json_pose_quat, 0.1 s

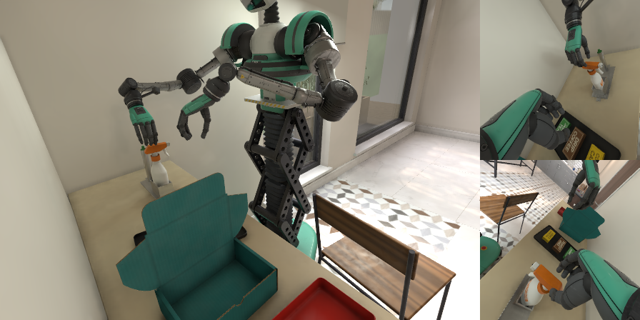R 551 -123 245, -1 0 -100, 5 100 0, 32, tips 16 24 124, 20 74 126, 3 69 125, -13 66 122, -28 68 110. L 489 141 312, 7 -5 -100, -77 63 -9, 29, tips 15 -25 124, 21 -69 126, 4 -68 125, -12 -69 122, -28 -71 109. Base. Camera 847 852 571, -54 -73 -42, -78 62 -7
{"right": {"position": [0.551, -0.123, 0.245], "rotation": [0.005, -0.023, -1.000, 0.002], "gripper": 0.032, "thumb": [0.016, 0.024, 0.124], "index": [0.020, 0.074, 0.126], "middle": [0.003, 0.069, 0.125], "ring": [-0.013, 0.066, 0.122], "little": [-0.028, 0.068, 0.110]}, "left": {"position": [0.489, 0.141, 0.312], "rotation": [0.021, -0.426, 0.903, -0.039], "gripper": 0.029, "thumb": [0.015, -0.025, 0.124], "index": [0.021, -0.069, 0.126], "middle": [0.004, -0.068, 0.125], "ring": [-0.012, -0.069, 0.122], "little": [-0.028, -0.071, 0.109]}, "base": [0.000, 0.000, 0.000]}

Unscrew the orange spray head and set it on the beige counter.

{"right": {"position": [0.550, -0.124, 0.245], "rotation": [0.005, -0.247, -0.969, 0.001], "gripper": 0.043, "thumb": [0.015, 0.018, 0.124], "index": [0.021, 0.076, 0.126], "middle": [0.004, 0.075, 0.126], "ring": [-0.013, 0.076, 0.122], "little": [-0.028, 0.078, 0.110]}, "left": {"position": [0.488, 0.140, 0.312], "index": [0.021, -0.069, 0.125], "middle": [0.004, -0.069, 0.125], "little": [-0.027, -0.071, 0.109]}}
